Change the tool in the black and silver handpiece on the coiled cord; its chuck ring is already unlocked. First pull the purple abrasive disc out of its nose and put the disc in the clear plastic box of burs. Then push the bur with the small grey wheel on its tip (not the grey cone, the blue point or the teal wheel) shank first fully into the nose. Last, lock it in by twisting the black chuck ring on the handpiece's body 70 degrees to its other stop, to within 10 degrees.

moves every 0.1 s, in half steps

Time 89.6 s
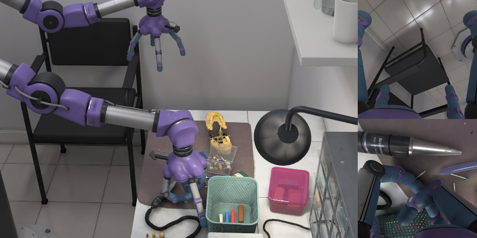C534 R505795567507599491594496533000t500481664i474500614m500494662r354500657 L473763748500600500517500401195t500610679i610500679m500390679r390500679

hold
R500500500
R500498500
hold
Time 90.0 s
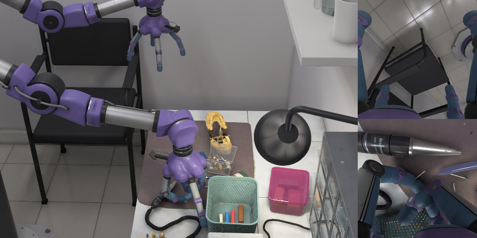C534 R505795567507599491594496533000t500482663i474500614m500494662r354500657 L473763748500600500517500401195t500610679i610500679m500390679r390500679

R500498500
R500498500
hold
R500498500
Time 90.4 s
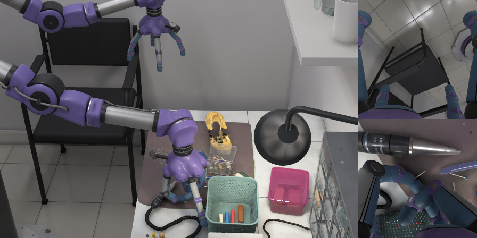C534 R505794567507599491594496533000t500480665i474500614m500494662r354500657 L473763748500600500517500401195t500610679i610500679m500390679r390500679

hold
R500498500
hold
hold
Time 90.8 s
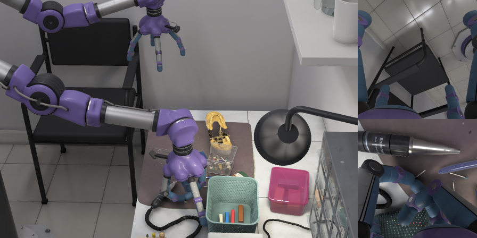C534 R505794567507599491594496533000t500480665i474500614m500495663r354500657 L473763748500600500517500401195t500610679i610500679m500390679r390500679

hold
hold
hold
R500498500
hold
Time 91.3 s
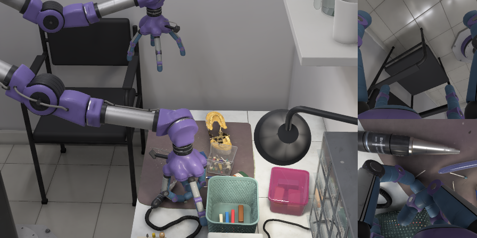C534 R505794567507599491594496533000t500480665i474500614m500495662r354500657 L473763748500600500517500401195t500610679i610500679m500390679r390500679

R500498500
R500498500
R500496500
hold
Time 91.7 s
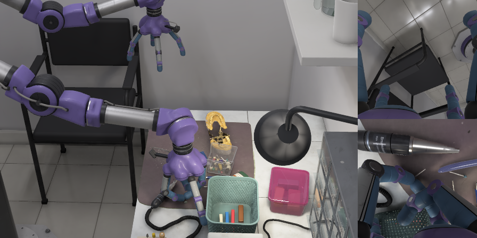C534 R505793567508599491594496533000t500480665i474500614m500495662r354500657 L473763748500600500517500401195t500610679i610500679m500390679r390500679

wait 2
Rt500503503
Rt500503504
Rt500502504
Rt500500503
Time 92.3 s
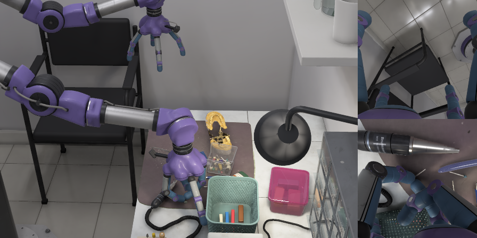C534 R505793567507599491594496533000t500481670i474500614m500496663r354500657 L473763748500600500517500401195t500610679i610500679m500390679r390500679

Rt500499503
Rt500498503
Rt500499502
Rt500503498
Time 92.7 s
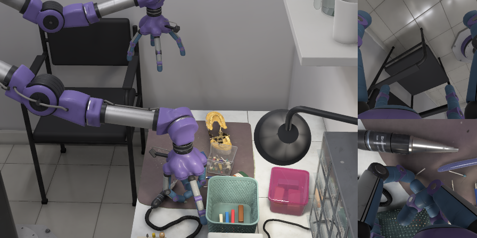C534 R505793567507599491594496533000t500480672i474500614m500495662r354500657 L473763748500600500517500401195t500610679i610500679m500390679r390500679

Rt500503497
Rt500502497
Rt500503497
Rt500501500
R500500500t500500502
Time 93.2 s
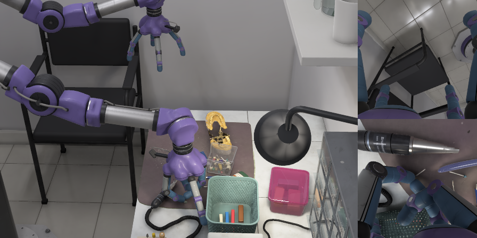C534 R505793567507599491594496533000t500480670i474500614m500495662r354500657 L473763748500600500517500401195t500610679i610500679m500390679r390500679

R500496500t500498504
R498492498t500499503
R496482498t500504497
R496468498500502500500t500503497
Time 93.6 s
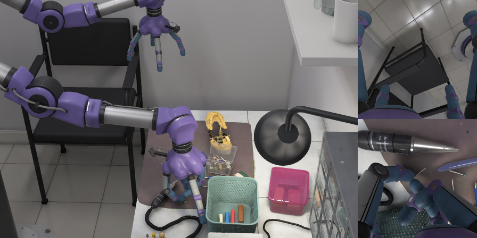C534 R505791567507599491594496533000t500479673i474500614m500493661r354500657 L473763748500600500517500401195t500610679i610500679m500390679r390500679

R496450500498504502500
R492440501498506502500t500501500
R492436501500506502500
R490444499500506502500t500500501
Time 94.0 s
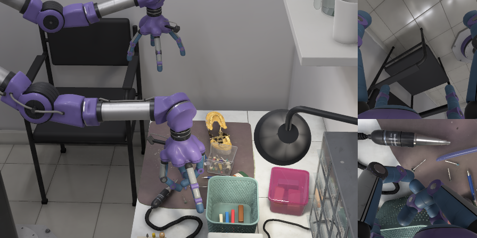C534 R503779567506599490595497529000t500479673i474500614m500493661r354500657 L473763748500600500517500401195t500610679i610500679m500390679r390500679

R494456501t500499502
R496472500500502502500t500500501
R498486500t500502498
R500496500
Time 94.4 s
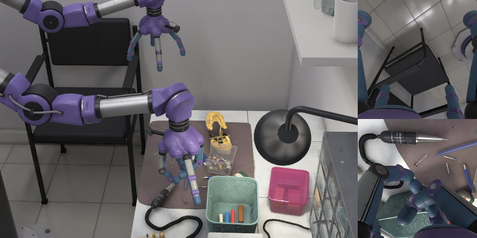C534 R502772567506599490596497527000t500478674i474500614m500492660r354500657 L473763748500600500517500401195t500610679i610500679m500390679r390500679

hold
hold
Rt500509493i514500531m500514502
Rt500503491i578500571m500525506
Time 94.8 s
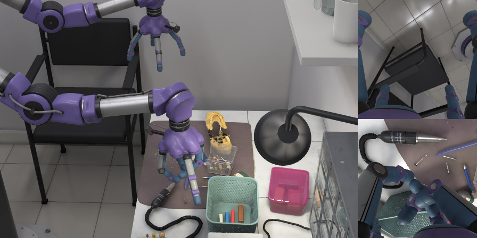C534 R502772567505599490596498527000t500480672i476500620m500494660r354500657 L473763748500600500517500401195t500610679i610500679m500390679r390500679

Ri657500548m500525506
Rt500498497i657500510m500513500
Rt500500498
Rt500500498i536500478
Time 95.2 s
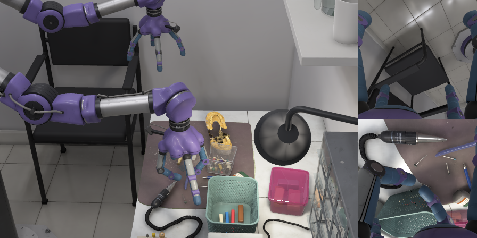C534 R502772567505599490596498528015t500483665i635500666m500517664r354500657 L473763748500600500517500401195t500610679i610500679m500390679r390500679

Ri509500493
Ri504500496
hold
hold
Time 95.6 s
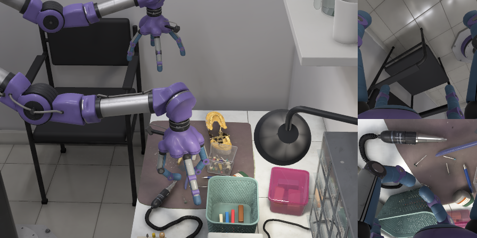C534 R502772567505599490596498528016t500482663i645500658m500518663r354500657 L473763748500600500517500401195t500610679i610500679m500390679r390500679

Ri500500499
Ri484500512
Ri484500512
Ri483500511
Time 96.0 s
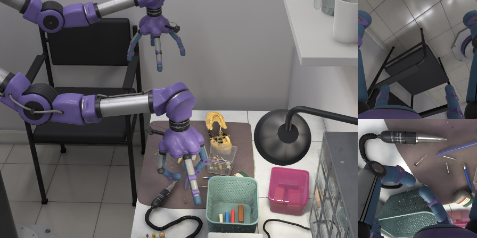C534 R502772567505599490596498528016t500482663i632500668m500518663r354500657 L473763748500600500517500401195t500610679i610500679m500390679r390500679

Ri483500510
Ri482500509
Ri482500508
Ri481500507
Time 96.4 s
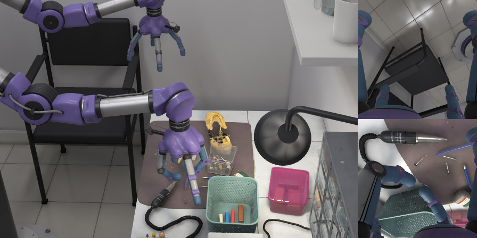C534 R502772567505599490596498527016t500482663i611500678m500518663r354500657 L473763748500600500517500401195t500610679i610500679m500390679r390500679

Ri481500506
Ri481500505
Ri481500504
Ri481500503
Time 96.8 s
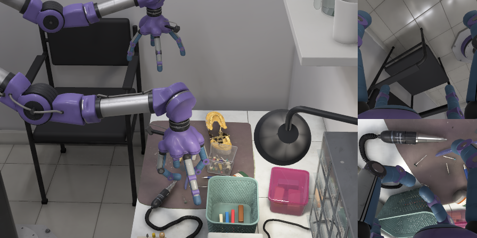C534 R502772567505599490596498527016t500482663i588500684m500518663r354500657 L473763748500600500517500401195t500610679i610500679m500390679r390500679

R500502500i481500502
R500510500i481500501
R500520500i481500500
R502534500i481500499
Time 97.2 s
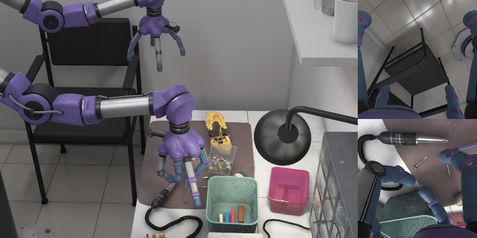C534 R502775566505599490596498528016t500482663i564500686m500518663r354500657 L473763748500600500517500401195t500610679i610500679m500390679r390500679

R504542500i481500498
R502538500i481500497
R500528500i481500496
R500514502i482500495
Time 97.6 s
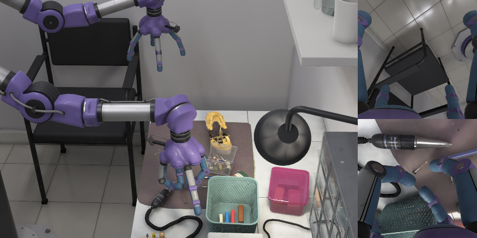C534 R503783566505599490596498528016t500482663i541500682m500518663r354500657 L473763748500600500517500401195t500610679i610500679m500390679r390500679

Ri482500494
R500500500i483500493
Ri483500492
Ri484500491
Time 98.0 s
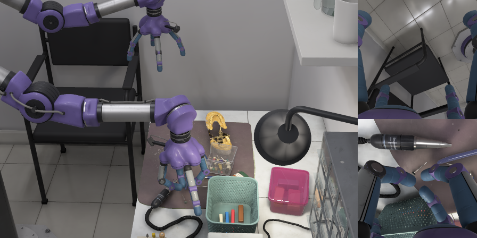C534 R503783567505599490596498528015t500483663i520500673m500518663r354500657 L473763748500600500517500401195t500610679i610500679m500390679r390500679

Ri484500491
Ri485500490
Ri486500489
Ri486500489
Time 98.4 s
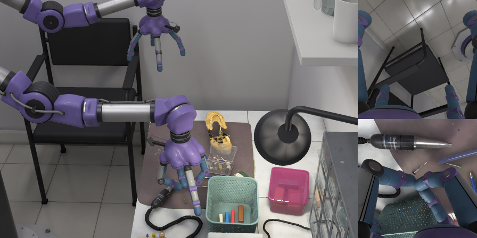C534 R503783567505599490596498528016t500482663i502500661m500518663r354500657 L473763748500600500517500401195t500610679i610500679m500390679r390500679

Ri487500488
Ri488500488
Ri489500487
Ri489500487
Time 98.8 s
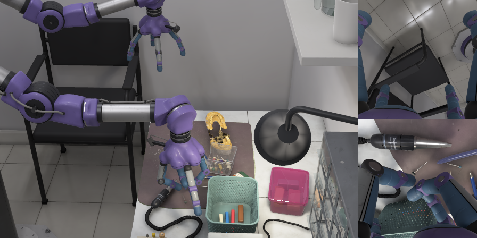C534 R503783567505599490596498528016t500482663i487500646m500518663r354500657 L473763748500600500517500401195t500610679i610500679m500390679r390500679

Ri490500486
Ri491500486
Ri492500485
Ri493500486
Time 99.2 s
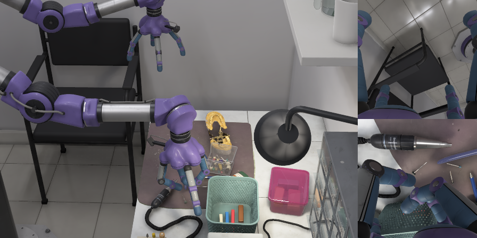C534 R503783566505599490596498528016t500483663i476500629m500518663r354500657 L473763748500600500517500401195t500610679i610500679m500390679r390500679

Ri496500489
Ri498500491
Ri500500493
Ri501500494
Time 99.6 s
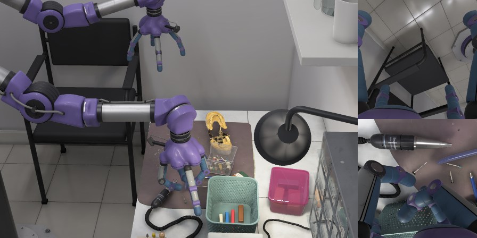C534 R503783567505599490596498528016t500482663i473500617m500518663r354500657 L473763748500600500517500401195t500610679i610500679m500390679r390500679

Ri501500495
R500502500
R500508500
R502516500500502500500
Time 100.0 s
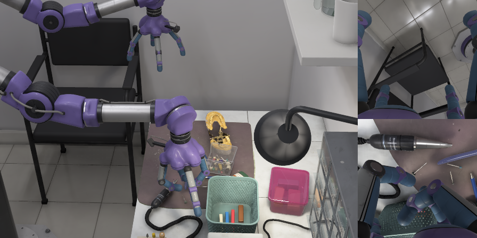C534 R503784566505599490596498527016t500482663i474500613m500518663r354500657 L473763748500600500517500401195t500610679i610500679m500390679r390500679

R502528500
R504538500500502500500
R506540499500502500500
R506534499
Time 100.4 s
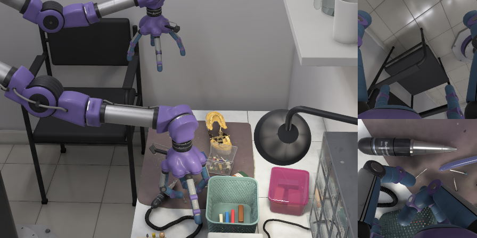C534 R504792566504599490597498526016t500482663i474500613m500518663r354500657 L473763748500600500517500401195t500610679i610500679m500390679r390500679

R506526499500502498500
R506518499
R504512500
R502510500
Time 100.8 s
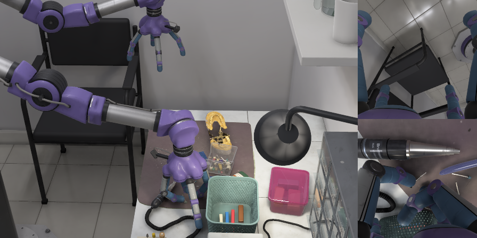C534 R504795566505599490597497525016t500483662i474500613m500518663r354500657 L473763748500600500517500401195t500610679i610500679m500390679r390500679

hold
R500506500
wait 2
Rm499494500
hold
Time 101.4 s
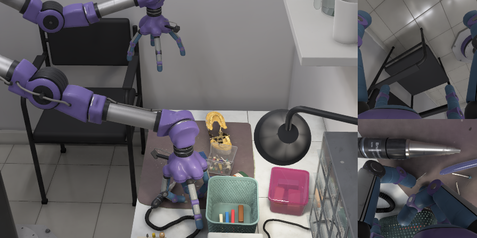C534 R505795566505599490597497525013t500483662i474500613m500516663r354500657 L473763748500600500517500401195t500610679i610500679m500390679r390500679

Rm499496500
Rm500500502
Rt500498502
hold
Rm500502503
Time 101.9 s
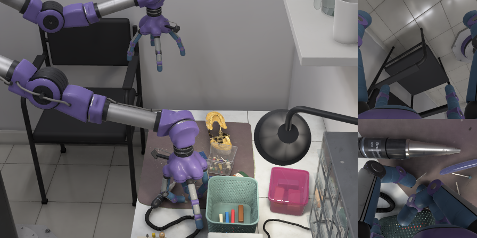C534 R505795566505599490597497525009t500483662i474500613m500512663r354500657 L473763748500600500517500401195t500610679i610500679m500390679r390500679

hold
hold
hold
hold
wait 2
